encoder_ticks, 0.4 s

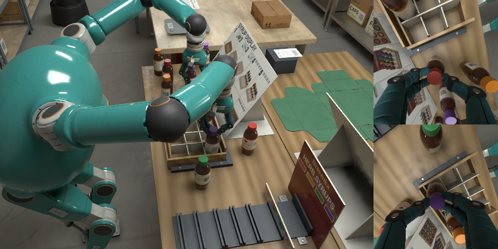R joints 138 65 -100 98 115 -82 -96, 519 -157 132, -4 2 -100, -88 47 4, 19, tips 0 -17 144, 12 20 146, -12 18 145. L joints 130 62 -86 102 -72 86 -139, 502 116 129, 0 -1 -100, -90 43 0, 18, tips 0 18 144, 12 -18 146, -12 -17 146. Torso joints 366. Base. Camera 291 -908 856, 13 73 -67, 99 -17 1
3620,2792,908,3160,3362,1120,953,19,0,-17,144,12,20,146,-12,18,145,3530,2751,1064,3207,1231,3028,471,18,0,18,144,12,-18,146,-12,-17,146,366,0,0,2048

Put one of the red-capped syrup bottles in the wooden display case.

3628,2795,912,3157,3368,1110,952,28,0,-22,144,12,24,146,-12,21,146,3611,2686,1071,3116,1295,3084,591,4,0,-7,131,12,5,136,-12,3,137,366,0,0,2048
